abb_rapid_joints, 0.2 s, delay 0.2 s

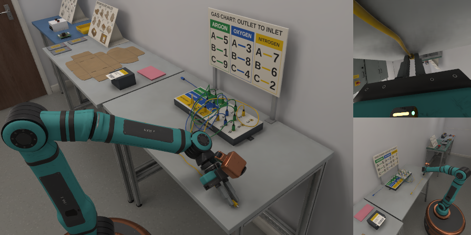R joints 21 -11 128 -64 57 102, 484 -340 895, 3 -82 -57, 100 3 1, 14. Base. Camera 20 -823 1717, 41 71 -57, 83 -55 -8
MoveAbsJ [20.7,-10.7,127.6,-64.0,57.0,102.2], vmax, fine, tool0;
g_MoveTo 13.9;
Set_base [0.0,0.0,0.0];

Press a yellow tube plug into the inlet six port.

MoveAbsJ [21.2,-11.7,124.2,-59.0,59.0,96.1], vmax, fine, tool0;
g_MoveTo 0.3;
